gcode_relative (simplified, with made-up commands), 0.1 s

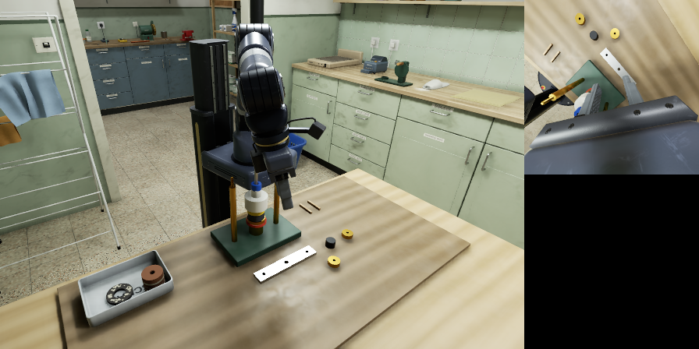R 512 -367 1007, 14 18 -97, 78 -62 -1, 42. Base. Camera 849 -804 1360, -59 65 -48, 73 68 1

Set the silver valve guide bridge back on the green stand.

G91 G1 X2.4 Y-0.4 Z-15.5 A-1.4 B1.3 C3.5 S41.8
